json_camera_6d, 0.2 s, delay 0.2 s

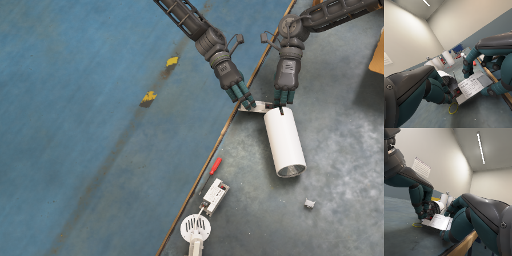R 165 -73 1544, 53 82 21, -6 29 -96, 34, tips 16 22 124, 25 71 125, 7 71 125, -10 43 56. L 244 -61 1529, -6 84 54, 16 -52 84, 0, tips 10 -40 126, 17 -47 124, 7 -44 69, -10 -41 61. Base. Camera 1352, -8 -49 -87
{"right": {"position": [0.165, -0.073, 1.544], "rotation": [0.846, -0.492, -0.205, -0.064, 0.288, -0.955], "gripper": 0.034, "thumb": [0.016, 0.022, 0.124], "index": [0.025, 0.071, 0.125], "middle": [0.007, 0.071, 0.125], "ring": [-0.010, 0.043, 0.056]}, "left": {"position": [0.244, -0.061, 1.529], "rotation": [-0.986, -0.138, 0.097, 0.156, -0.525, 0.837], "gripper": 0.000, "thumb": [0.010, -0.040, 0.126], "index": [0.017, -0.047, 0.124], "middle": [0.007, -0.044, 0.069], "ring": [-0.010, -0.041, 0.061]}, "base": [0.000, 0.000, 0.000]}

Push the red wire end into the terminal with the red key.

{"right": {"position": [0.166, -0.073, 1.544], "rotation": [0.846, -0.492, -0.204, -0.063, 0.288, -0.955], "gripper": 0.019, "thumb": [0.019, 0.052, 0.114], "index": [0.022, 0.056, 0.121], "middle": [0.006, 0.058, 0.120], "ring": [-0.010, 0.043, 0.056]}, "left": {"position": [0.244, -0.064, 1.531], "rotation": [-0.991, -0.122, 0.062, 0.116, -0.503, 0.857], "gripper": 0.004, "thumb": [0.015, -0.034, 0.124], "index": [0.016, -0.061, 0.126], "middle": [0.007, -0.044, 0.074], "ring": [-0.010, -0.040, 0.065]}, "base": [0.000, 0.000, 0.000]}
